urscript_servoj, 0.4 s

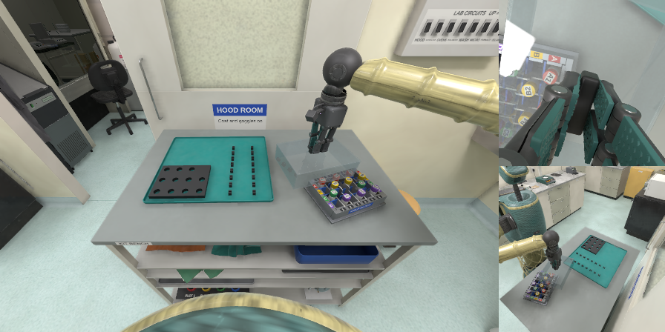R joints 107 42 89 110 105 95 -48, 672 -112 194, 1 0 -100, 89 45 1, 16. Torso joints 558. Head 11 42. Camera 133 15 554, 73 14 -66, 19 -98 0
servoj([1.8746, 0.7336, 1.5557, 1.9174, 1.8391, 1.6641, -0.8402])
rq_move(219)
set_torso([0.558])
set_head([0.1867, 0.7257])

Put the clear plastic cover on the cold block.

servoj([1.8930, 0.9139, 1.5477, 1.9951, 1.8386, 1.6985, -0.9893])
rq_move(254)
set_head([0.1882, 0.7263])
